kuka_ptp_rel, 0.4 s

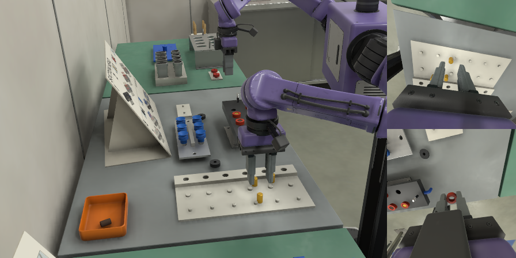R joints 125 35 63 108 -37 -93 79, 458 -112 147, 0 0 -100, 21 -98 0, 25. L joints 115 103 70 120 47 118 80, 366 460 80, 0 0 -100, 98 21 0, 32. Torso joints 724. Base. Camera 404 1249 595, 12 -89 -44, -99 -11 -5

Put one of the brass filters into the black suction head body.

R: GRIP(20.1)
L: PTP_REL {A1 -0.26, A2 0.78, A3 -1.46, A4 0.79, A5 0.09, A6 -2.05, A7 1.25}
